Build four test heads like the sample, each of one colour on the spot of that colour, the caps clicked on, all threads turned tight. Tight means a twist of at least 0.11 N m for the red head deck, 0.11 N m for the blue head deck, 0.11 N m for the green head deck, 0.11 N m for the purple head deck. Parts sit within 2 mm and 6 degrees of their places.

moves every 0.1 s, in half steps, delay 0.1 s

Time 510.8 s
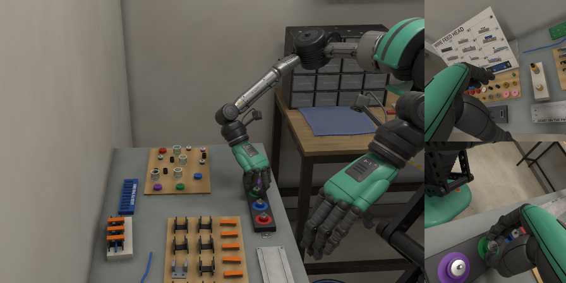C528 R529702557502600497563497422016t514531624i523561626m506562625r490542557l478541551e571620618 L550629413500600500589500546096t515512623i521394624m504394625r487393622l472396602e636633407

R500502500500540500500
R502500500498540500500
R500500500498540500500
R500502500498540500500
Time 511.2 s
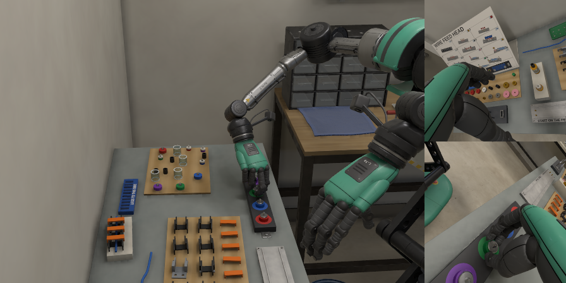C528 R529702557501600497539497408016t513531624i523561626m506562625r490542556l478542551e576617622 L550629412500600500589500546096t515512623i521394624m504394625r487393622l472396602e636633407

R500500500500540500500
R500500500500540500500t509532486r499501500
R498500498498540500500
R498500498498538500500
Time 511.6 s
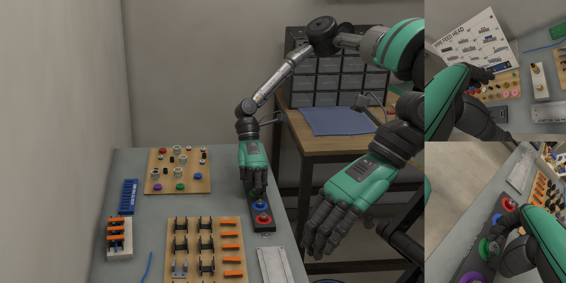C528 R530702557500600497513497401016t510531624i524560626m507563625r490543556l478542551e580614626 L550629412500600500589500546096t515512623i521394624m504394625r487393622l472396602e636633407

R500500500500538500500t512532486m499483492
R500500500500540500500
R498502500500540500500t514533486i497483493m498483492
R500502500500540500500
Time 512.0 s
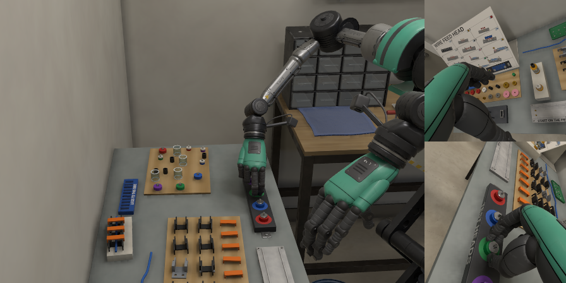C528 R530702557500600497486497401016t509531624i524560626m508563625r490543556l478542551e584611629 L550629412500600500589500546096t515512623i521394624m504394625r487393622l472396602e636633407

R500500500500532500500
Rt516533485
hold
hold
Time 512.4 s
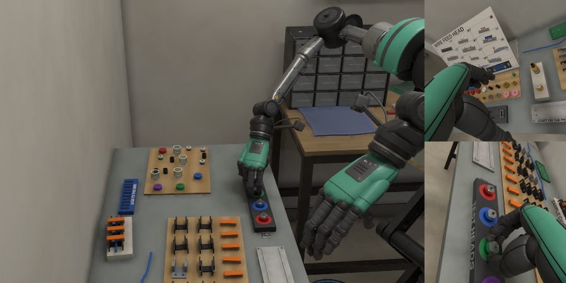C528 R530702557499600497466497406015t510531624i524559626m505562625r490543556l478542551e586609630 L550629412500600500589500546096t515512623i521394624m504394625r487393622l472396602e636633407

hold
R500500500500504500500t511525491i497486495m500488495
Rt504509498i499495499m500496499
Rt499500500i500501500m500501500
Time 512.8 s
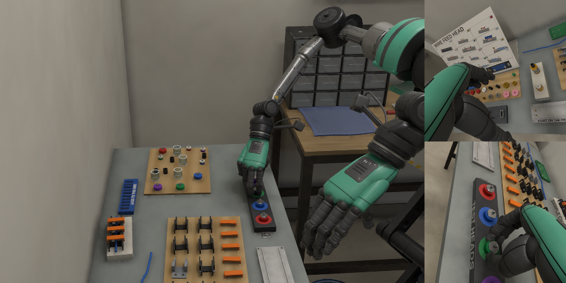C528 R530702557499600497466497406015t512531624i524560626m505562625r490543556l478542551e586609630 L549629412500600500589500546096t515512623i521394624m504394625r487393622l472396602e636633407

Rt499499500i500501500
R498496500t500499499i500502499m500501499
R498492500t501498500i499502500m500502500
R500476500t501495500i500507500m500505500r500499501l500499501
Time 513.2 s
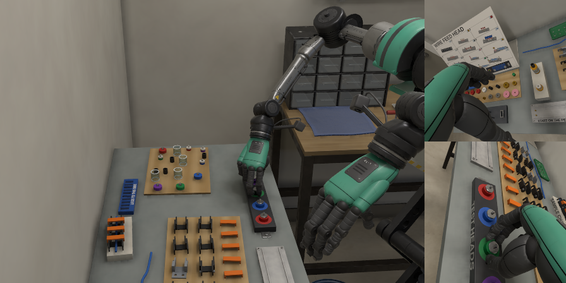C528 R530702557499600497465497406020t510528624i525562626m505564625r490543556l478542551e586609630 L550629412500600500589500546096t515512623i521394624m504394625r487393622l472396602e636633407

R498460502t503495500i499508499r500500503e516490509
R479450517500510500500t503498501i500505500m501502500r500498506l500499504e521490511
R454454534500522500500r500499503
R427466556500534498500r501497504l501499506
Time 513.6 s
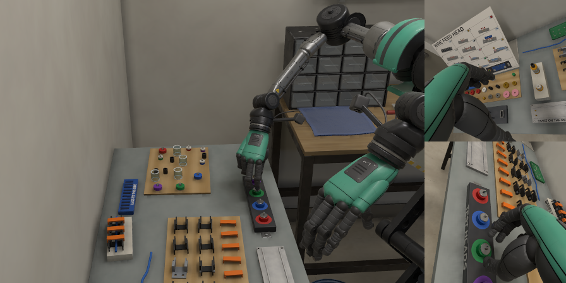C528 R528695558499600497463497407031t513523624i524569625m505569625r490542559l478540552e589607631 L549629412500600500589500546096t515512623i521394624m504394625r487393622l472396602e636634407

R411482567500540498500t501501500i500499500r500498504
R401492571500542498500r500499503l501499504
R399494571502544500500r500500502
R402498573502544500500r500501501
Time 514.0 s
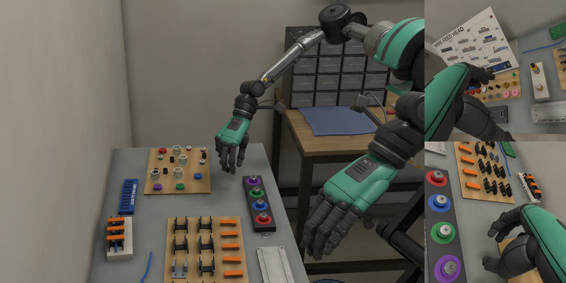C528 R512690570499600497441497420029t515525625i524569626m506569625r490539564l479539559e589607631 L549629413500600500589500546096t515512623i521394624m504394625r487393622l472396602e636633407

R402498573502544500500r500501501
R402500573502542500500
R402500573502542500500
R402502573502542500500
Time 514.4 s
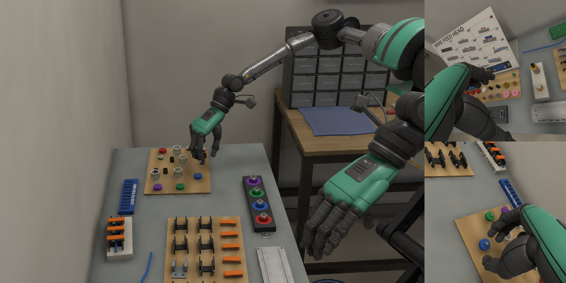C528 R492690585500600498420499441029t515525625i524569626m506569625r490540566l479539560e583610628 L550629412500600500589500546096t515512623i521394624m504394625r487393622l472396602e636633407

R402504573502544500500
R400506573502544500500
R403512571502542500500
R415518562502538502500
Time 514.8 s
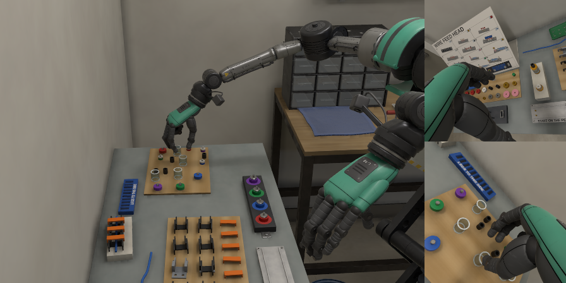C528 R472691599501600498406500467029t515525625i524569626m506569625r490540566l479539560e573617621 L549629412500600500589500546096t515512623i521394624m504394625r487393622l472396602e636633407

R432524549504532502500
R456524532504522502500
R477522515504514500500
R490514506
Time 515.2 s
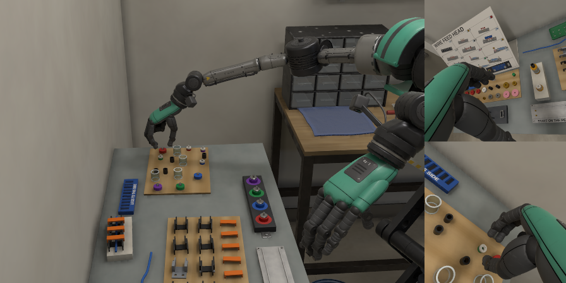C528 R459695610501600499401500488029t515525625i524569626m506569625r490540566l479539560e563624608 L549629412500600500589500546096t515512623i521394624m504394625r487393622l472396602e636633407

hold
R500500502500500502500
R500500500
hold
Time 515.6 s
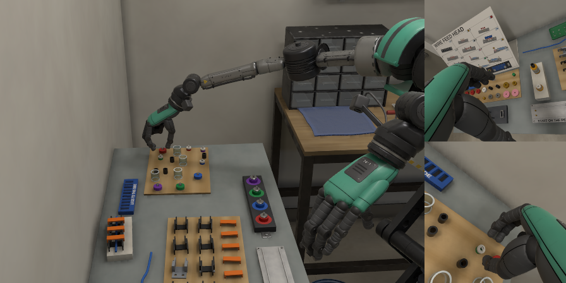C528 R457697610500600500400500491029t515525625i524569626m506569625r490540566l479539560e561626605 L549629412500600500589500546096t515512623i521394624m504394625r487393622l472396602e636633407

R500508498t500502500i500497500m500498500
R498520498t501510498i499494499m500496499r500500499l500500499
R498530498t500503500i500497500m500498500r500500501l501500500
R500534498t500505499i500497499m500497499r500500501
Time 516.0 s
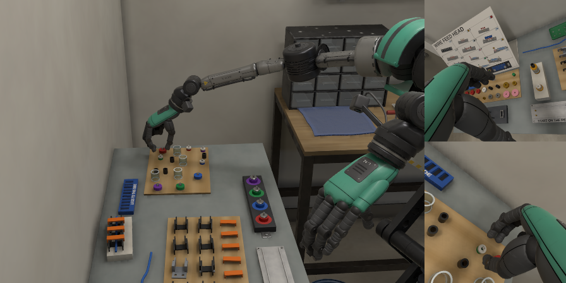C528 R457698610500600500400500491023t515528624i524566626m506567625r490540566l479539559e561627604 L549629412500600500589500546096t515512623i521394624m504394625r487393622l472396602e636633407

R500530500t501514496i499492498m500493498r500500498l500501498
R500522500t500501500i500498500m500499500r500500499l499500500
R500514500t501506498i499496499m500497499r500500498l500500499
Rt499490502i501504501m500502501r500500501l500500501
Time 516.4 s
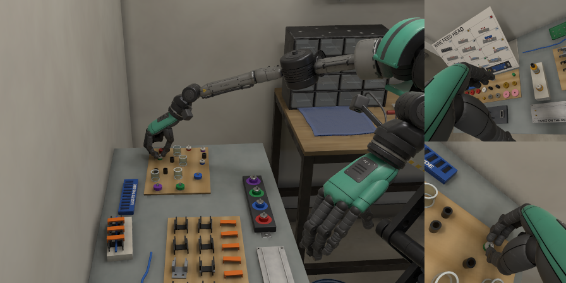C528 R457704610500600500400500491008t516538622i523560624m506561624r490540565l479539558e559630599 L549629412500600500589500546096t515512623i521394624m504394625r487393622l472396602e636633407

Rt499491502i501504501
Rt499491502i501504501m500502501
Rt500498501i500501500r500500501
hold
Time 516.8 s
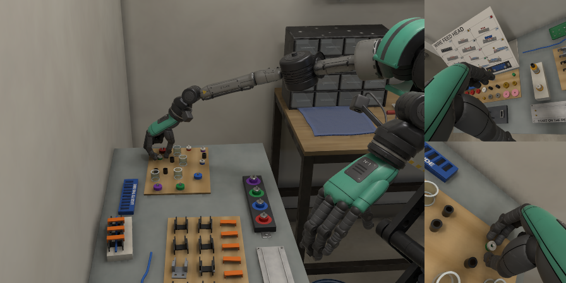C528 R457705610500600500400500491020t515529624i524564625m506563625r490540566l478539559e559631598 L549629412500600500589500546096t515512623i521394624m504394625r487393622l472396602e636633407

R500498502
R496498502
hold
Rt500501500
hold
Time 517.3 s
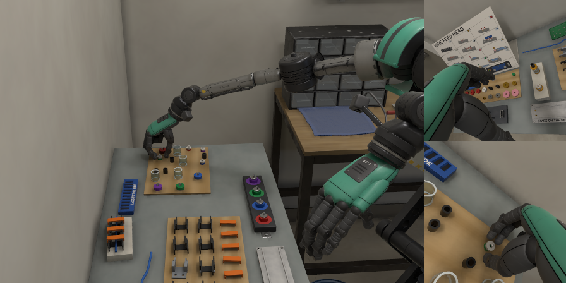C528 R457705611500600500400500491020t515529625i524564625m506563625r490540566l478539559e558631596 L549629412500600500589500546096t515512623i521394624m504394625r487393622l472396602e636633407

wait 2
Rt500504499i500498500m500498500
Rt500506499i500496500m500496500
Rt500505500i500496500m500496500
Rt500503500i500495500m500496500
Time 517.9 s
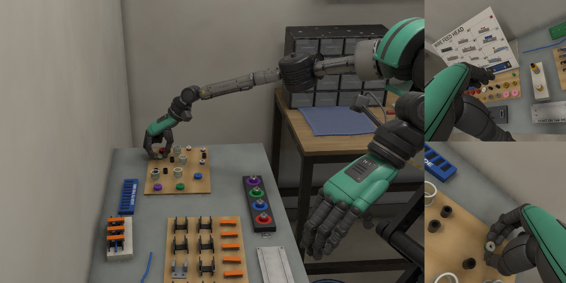C528 R456705610500600500400500491014t515533624i524562625m506562625r490540566l478539559e558631596 L549629412500600500589500546096t515512623i521394624m504394625r487393622l472396602e636633407

Rt500498500i499500500m500496500
Ri500501500m500496500
Rm500495500
Rt501504499i500498499m500500499
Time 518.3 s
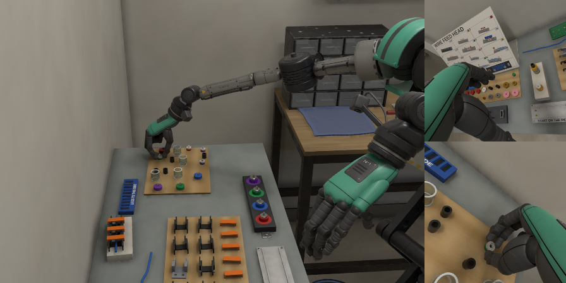C528 R457705611500600500400500491011t515533624i524561625m506557625r490540566l478539559e558631596 L549629412500600500589500546096t515512623i521394624m504394625r487393622l472396602e636633407

R500496500t501505499i499496499m500500499r500500498l501500498
R500480500r500500497
R502462500500498500500r500500497l500500497
R514444491500480500500r500500497
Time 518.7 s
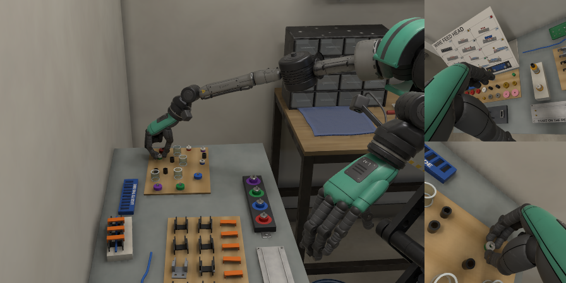C528 R456704610500600500400500491009t515534624i524560625m506556625r490540564l479539558e558630597 L549629412500600500589500546096t515512623i521394624m504394625r487393622l472396602e636633407

R531436480500458500500t500504499m500499499l500501498
R556446461500432500500m500498499r500501498
R577466446500412500500t500505499i500497499r500501498l500501498
R587482436500402500500t500506499r500501498
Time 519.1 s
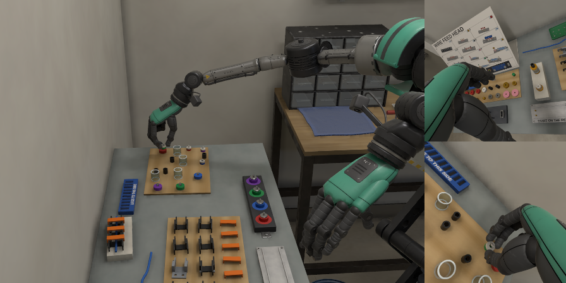C528 R462693607500600501406500467009t515534624i523560625m506556624r490540561l479540555e565624610 L549629412500600500589500546096t515512623i521394624m504394625r487393622l472396602e636633407

R589490433498400500500i500496499r500501498l500500498e519486525
R591494431498400498500i499496499r500501498
R591496431498400498500m500498499
R591500431498398498500t501506498
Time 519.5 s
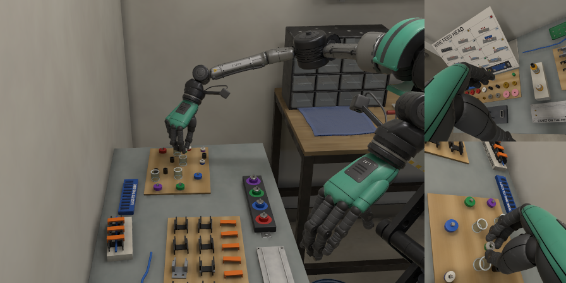C528 R479690594499600501447500415008t514535624i524559625m506556624r490542559l478541553e570621617 L549629412500600500589500546096t515512623i521394624m504394625r487393622l472396602e636633407

R591502433500398498500
R591500431500400498500
R591498431498400498500
R591500431498400498500
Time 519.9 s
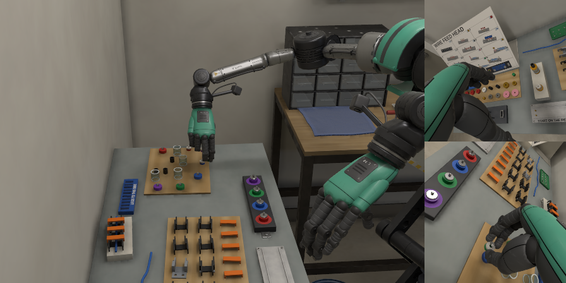C528 R497690580499600501513501401008t514535624i524559625m506556624r490542558l478541553e569621616 L549629413500600500589500546096t515512623i521394624m504394625r487393622l472396602e636633407

R591502433500400498500
R591506431500400498500
R589508433500402498500
R577512442500412498500
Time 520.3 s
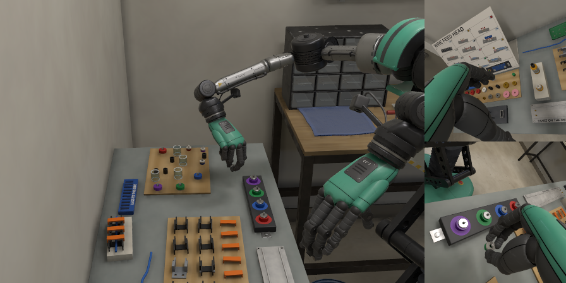C528 R515690567499600500572501431008t514535624i524559625m506556624r490542558l478541553e567623614 L549629412500600500589500546096t515512623i521394624m504394625r487393622l472396602e636633407

R562516453500428498500
R540518466500448498500
R525518481500466500500
R512512491500484500500
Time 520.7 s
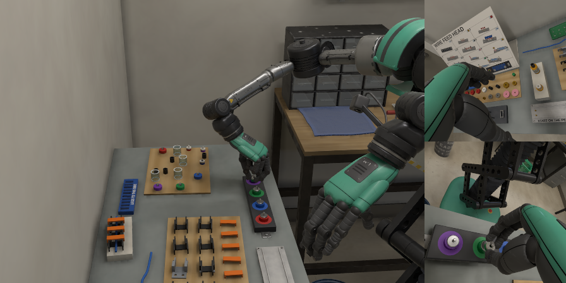C528 R528693558500600500597500475008t514535624i524559625m506556624r490542558l478541553e565626609 L549629412500600500589500546096t515512623i521394624m504394625r487393622l472396602e636633407

hold
R500500500500500498500
hold
hold
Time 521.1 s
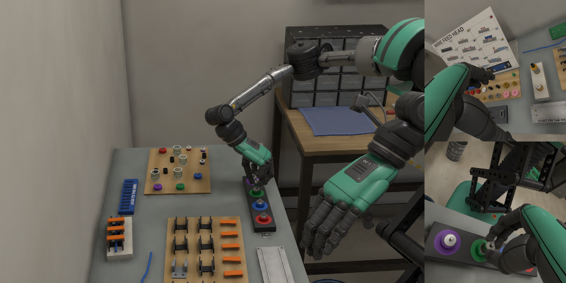C528 R529695557500600500598500482008t514535624i524559625m506556624r490542558l478541553e564627608 L549629412500600500589500546096t515512623i521394624m504394625r487393622l472396602e636633407

R500500496506500500500
R500502496510500499500
R500506496510500499500m500499500r499501499l500501499
R500506500
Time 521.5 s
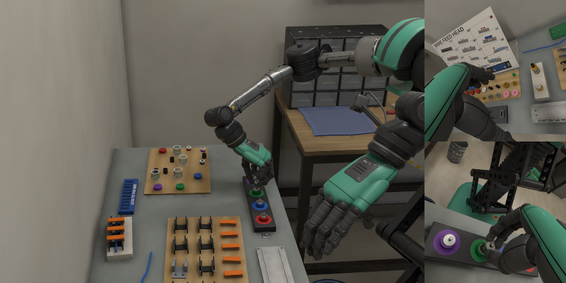C528 R529695556501600504598500482008t514535624i524559625m506556624r490542558l478541553e563627607 L549629412500600500589500546096t515512623i521394624m504394625r487393622l472396602e636633407

R500508500
R500510502
R502512500
R502510500
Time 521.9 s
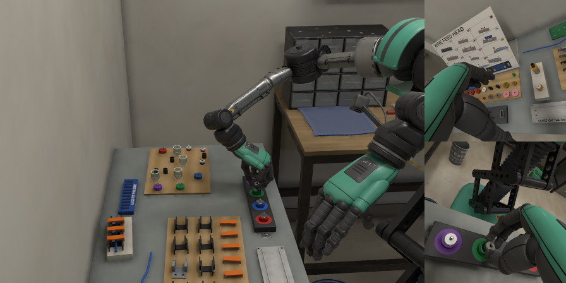C528 R529697556501600506598500482008t514535624i524559625m506557625r490543557l478542552e563628606 L549629412500600500589500546096t515512623i521394624m504394625r487393622l472396602e636633407

R500506500
hold
hold
hold
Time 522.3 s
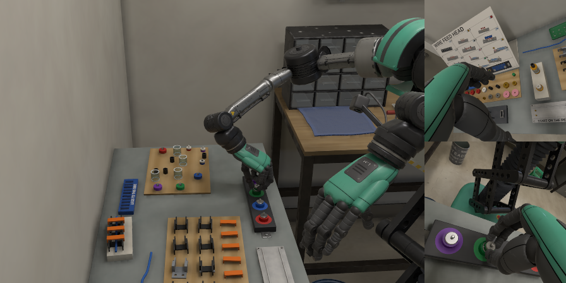C528 R529698556501600506598500482008t514535624i524559625m506557625r490543557l478542552e563629606 L549629412500600500589500546096t515512623i521394624m504394625r487393622l472396602e636633407

R500498500500498500500t501503499i500498499
Rt499500500i500499500m500499500
Rt500499500i500501500m500501500
Rt500498500i500502500m500502500
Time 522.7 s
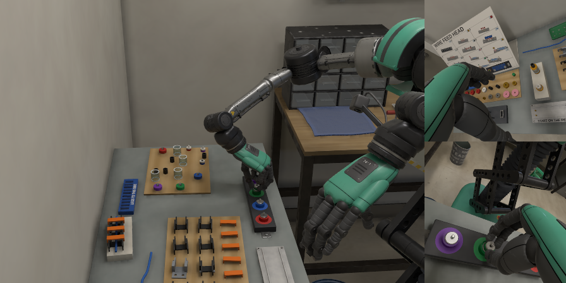C528 R529698556501600506599500483009t514534624i524560625m506557625r490543557l478542552e563629606 L549629412500600500589500546096t515512623i521394624m504394625r487393622l472396602e636633407

R500496500t500498500i500503500m500503500
R500490500t500497500i500503500m500503500
R500474500m500505500r500500502l500500501
R498462506500496500500
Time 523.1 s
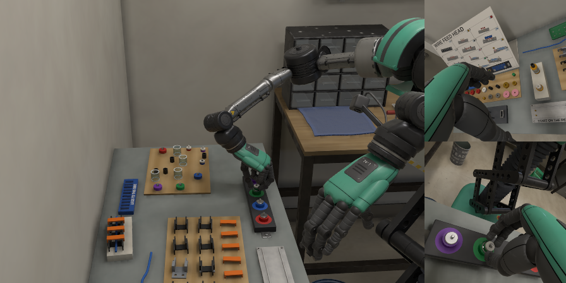C528 R529698556501600506599500483014t514532624i524563625m506560625r490543557l478542552e563628606 L549629412500600500589500546096t515512623i521394624m504394625r487393622l472396602e636633407

R484460531498480498500t501499500r501497504l501497504
R467468560498460498500r500499503l501499503
R450478585498444498500
R443488597498436498500r500500502l501499503
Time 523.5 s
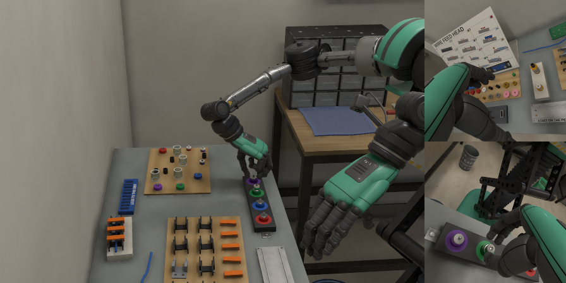C528 R526690562501600505600500496018t515530624i524564625m506563625r490541561l478540555e562626607 L550629412500600500589500546096t515512623i521394624m504394625r487393622l472396602e636633407

R439494603500432498500r500500502e490476495
R441498603500432498500r500500502l500499503e492474498
R439498603500432498500r500500502
R439500605500432498500
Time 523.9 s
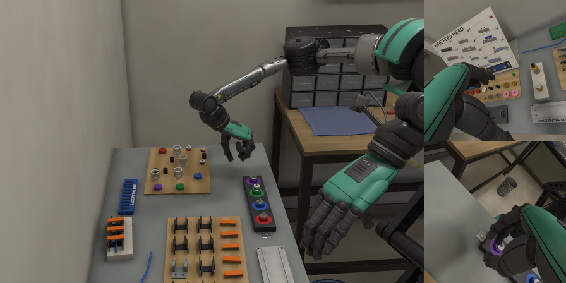C528 R514689581500600503592499540019t515530624i524564625m506563625r490541564l479539558e561622606 L549629412500600500589500546096t515512623i521394624m504394625r487393622l472396602e636633407

R439500605500430500500
R439504605500430500500r500499501
R439508605498432500500
R441514601498434502500
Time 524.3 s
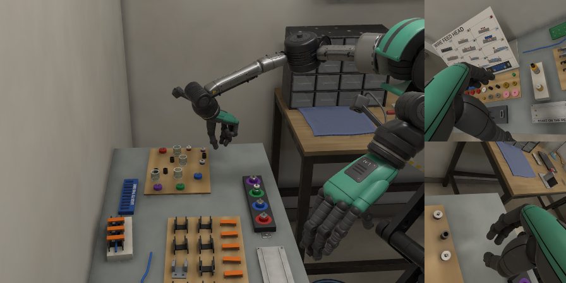C528 R502689602501600501564498577019t515530624i524564625m506563625r490541565l478539559e562620608 L549629412500600500589500546096t515512623i521394624m504394625r487393622l472396602e636633407

R450522589500440502500
R461528570500450502500
R474528543500464502500
R485526523500476502500
